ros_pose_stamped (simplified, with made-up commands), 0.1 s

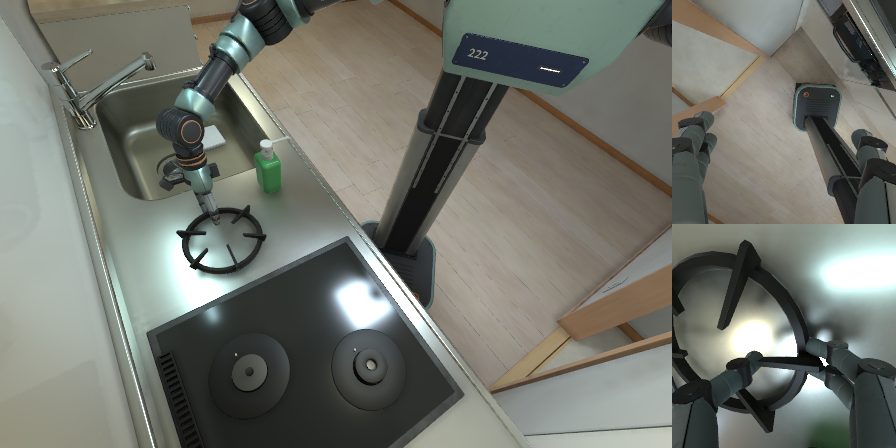R 369 -585 884, 18 17 -97, -69 -68 -24, 39, tips 0 -28 145, 12 28 146, -12 28 146. L 314 324 1287, 0 0 -100, 0 -100 0, 126, tips 0 75 145, 12 -74 147, -12 -74 147. Camera 800 -234 1574, -58 -4 -81, -22 97 10
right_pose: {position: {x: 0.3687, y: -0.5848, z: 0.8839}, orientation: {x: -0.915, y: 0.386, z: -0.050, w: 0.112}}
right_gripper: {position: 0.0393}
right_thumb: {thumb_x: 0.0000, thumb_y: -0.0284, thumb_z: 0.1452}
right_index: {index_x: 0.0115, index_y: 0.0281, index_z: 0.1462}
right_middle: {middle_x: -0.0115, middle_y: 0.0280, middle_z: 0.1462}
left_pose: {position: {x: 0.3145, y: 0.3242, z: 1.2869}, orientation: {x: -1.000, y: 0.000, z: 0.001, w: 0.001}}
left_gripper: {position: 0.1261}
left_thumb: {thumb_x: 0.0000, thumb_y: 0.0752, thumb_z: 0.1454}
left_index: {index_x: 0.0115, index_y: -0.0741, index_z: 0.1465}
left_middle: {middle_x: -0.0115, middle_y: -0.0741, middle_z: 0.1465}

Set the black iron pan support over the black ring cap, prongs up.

right_pose: {position: {x: 0.3747, y: -0.5710, z: 0.9126}, orientation: {x: -0.912, y: 0.390, z: -0.051, w: 0.116}}
right_gripper: {position: 0.0248}
right_thumb: {thumb_x: 0.0000, thumb_y: 0.0013, thumb_z: 0.1334}
right_index: {index_x: 0.0115, index_y: 0.0051, index_z: 0.1392}
right_middle: {middle_x: -0.0115, middle_y: 0.0040, middle_z: 0.1391}
left_pose: {position: {x: 0.3142, y: 0.3245, z: 1.2869}, orientation: {x: -1.000, y: 0.000, z: 0.001, w: 0.000}}
